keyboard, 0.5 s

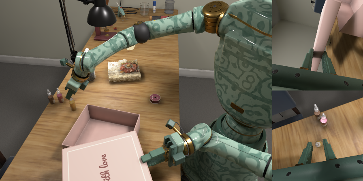R -295 646 729, -48 87 11, 23 1 97, 29. L 25 601 365, -92 5 -39, 5 100 3, 24. Camera 746, 0 65 76, 100 1 0

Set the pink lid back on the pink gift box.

R> d20 r55 w5 L> x24
